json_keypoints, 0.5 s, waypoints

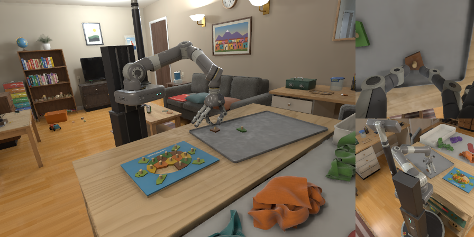R 525 199 57, 0 0 -100, -51 -86 0, 19, tips 0 -23 176, 30 124 157, 0 20 178, -30 124 157. Base. Camera 1177 -728 476, -68 66 -32, 71 70 -8
{"arm": {"points": [525.0, 198.9, 177.1, 534.6, 215.7, 57.1, 514.8, 182.3, 57.1], "thumb": [0.0, -22.5, 175.7], "index": [30.3, 124.2, 156.9], "middle": [0.0, 19.6, 178.2], "ring": [-30.3, 124.4, 157.3]}, "base": [0.0, 0.0, 0.000]}

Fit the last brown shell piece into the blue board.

{"arm": {"points": [525.9, 198.2, 157.0, 533.2, 210.5, 37.0, 518.9, 186.4, 36.9], "thumb": [0.0, -17.0, 175.7], "index": [30.3, 123.6, 157.6], "middle": [0.0, 13.7, 178.1], "ring": [-30.3, 124.4, 157.5]}}
